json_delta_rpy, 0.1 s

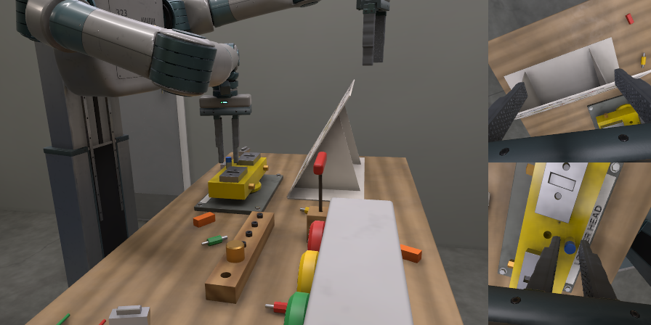R 380 20 99, 0 0 -100, -93 -36 0, 28. L 707 219 338, 0 0 -100, 0 -100 0, 128. Base. Camera 915 -899 387, -45 85 -27, 89 46 -4

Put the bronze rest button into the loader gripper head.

{"right": {"position": {"x": 5.1, "y": -8.3, "z": 6.4}, "rotation": {"roll": 0.0, "pitch": 0.0, "yaw": 0.5}}}
